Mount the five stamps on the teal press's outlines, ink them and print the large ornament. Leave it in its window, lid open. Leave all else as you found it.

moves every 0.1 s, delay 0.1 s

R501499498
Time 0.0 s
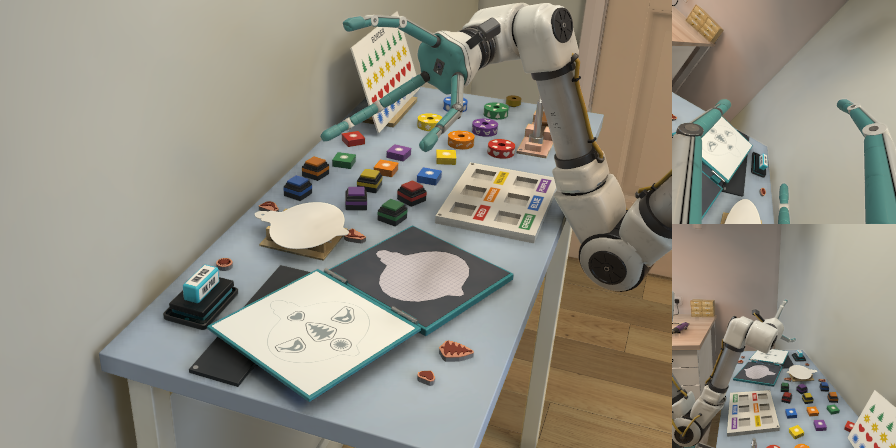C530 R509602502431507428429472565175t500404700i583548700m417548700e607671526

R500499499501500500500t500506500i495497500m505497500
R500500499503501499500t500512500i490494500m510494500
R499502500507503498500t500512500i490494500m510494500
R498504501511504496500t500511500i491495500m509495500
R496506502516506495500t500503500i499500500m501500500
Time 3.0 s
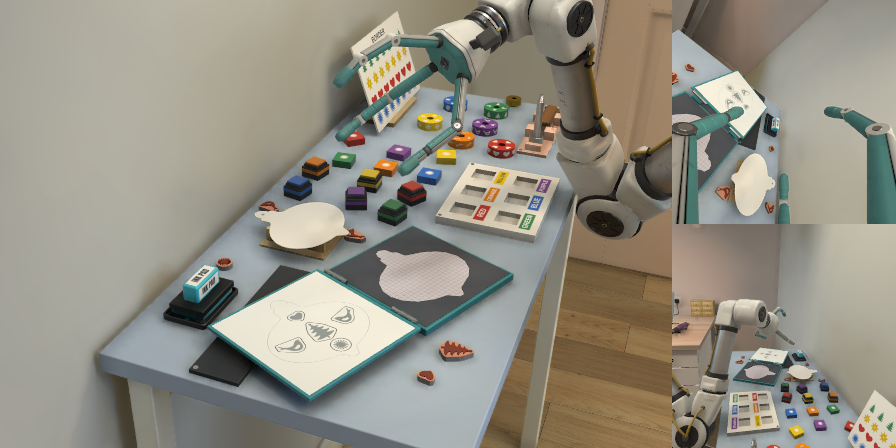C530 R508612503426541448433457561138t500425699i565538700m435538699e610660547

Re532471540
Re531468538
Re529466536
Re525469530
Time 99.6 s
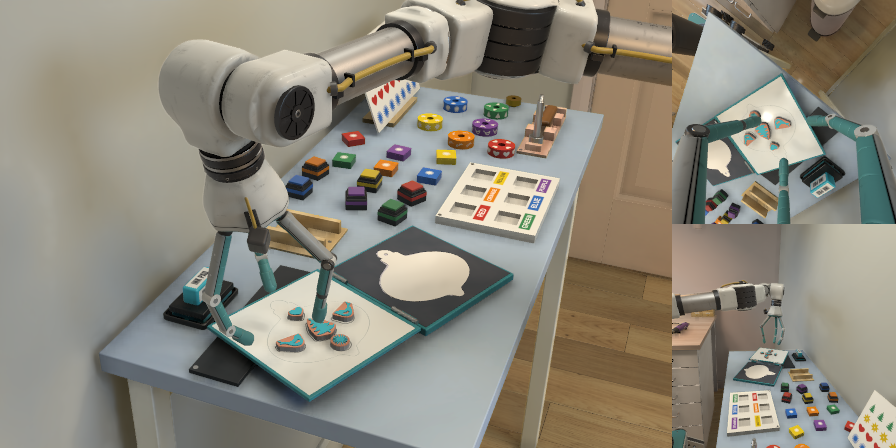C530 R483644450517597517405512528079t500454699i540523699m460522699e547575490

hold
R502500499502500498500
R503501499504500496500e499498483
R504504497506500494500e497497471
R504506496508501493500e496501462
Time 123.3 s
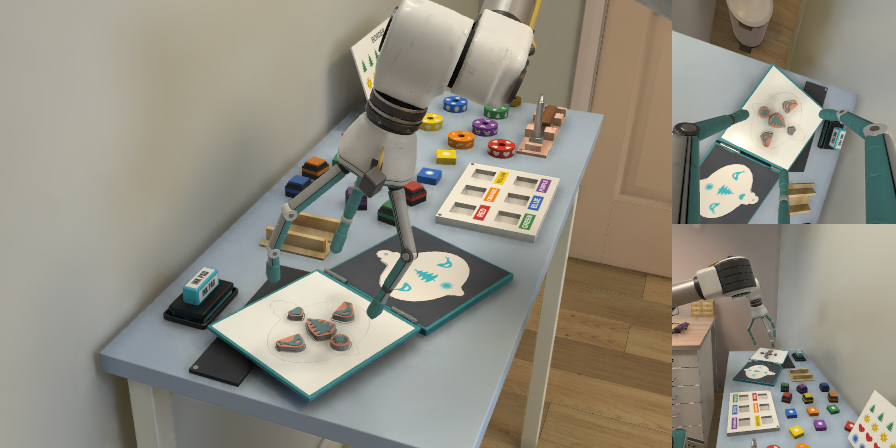C530 R498637459466594502428472564120t500434700i558533700m442533699e571556532

R526493513484510520500e545523550
R523494512485509518500e542525543
R517495508488507513500
R512496505492505509500
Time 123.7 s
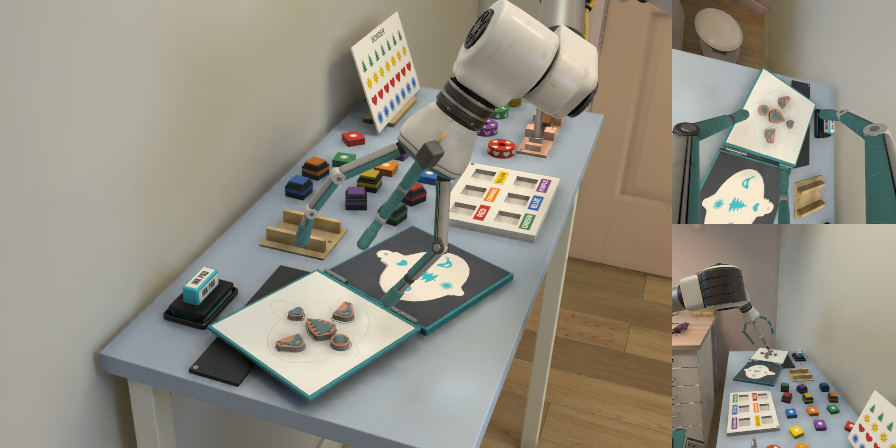C530 R505635464445583491443470576120t500434700i558533700m442533699e586563548

hold
R503499500498501502500
hold
hold
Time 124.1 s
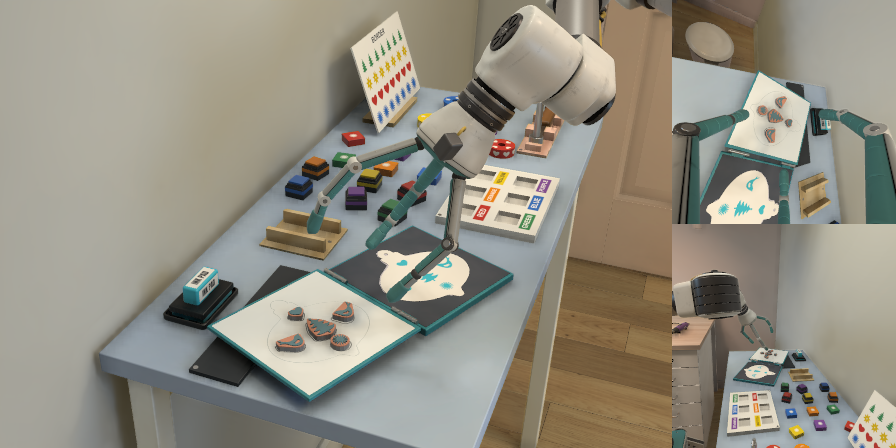C530 R507634464440579489447471580120t500434700i558533700m442533699e591567553

hold
hold
hold
R500499498
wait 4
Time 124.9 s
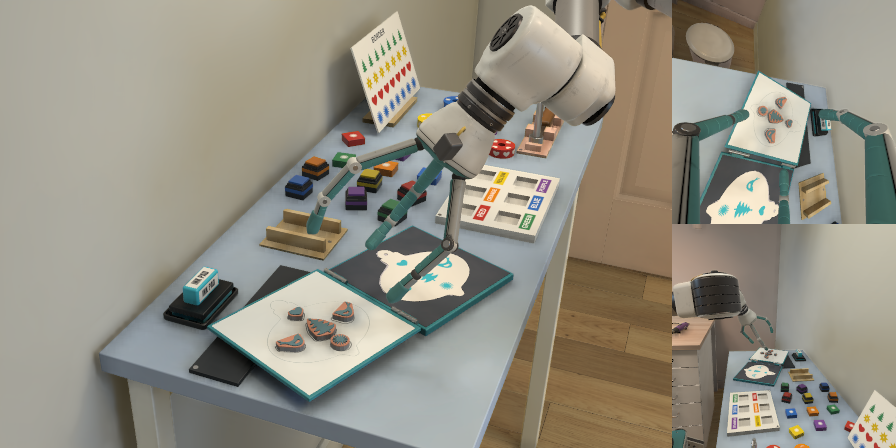C530 R507634464440579489447471580120t500434700i558533700m442533699e591567553

hold
hold
hold
hold
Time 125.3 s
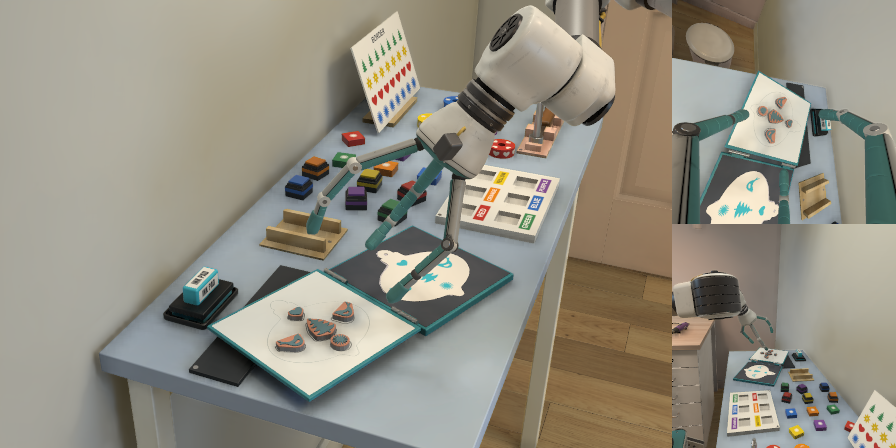C530 R507634464440579489447471580120t500434700i558533700m442533699e591567553

hold
hold
hold
hold
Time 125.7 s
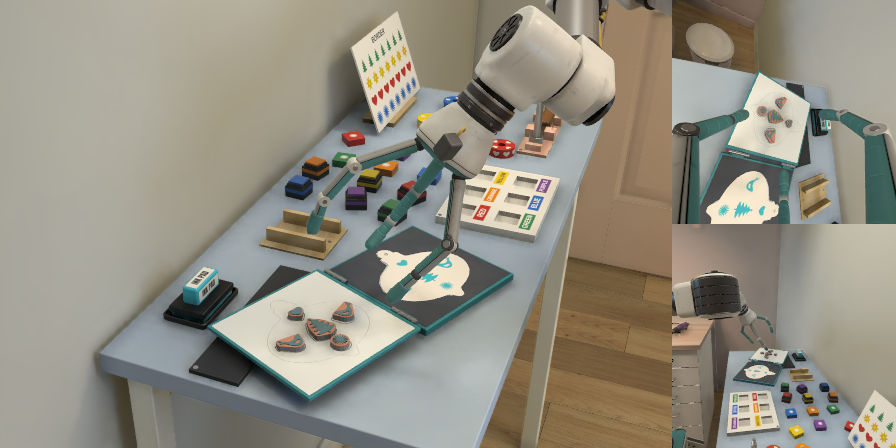C530 R507634464440579489447471580120t500434700i558533700m442533699e591567553

done
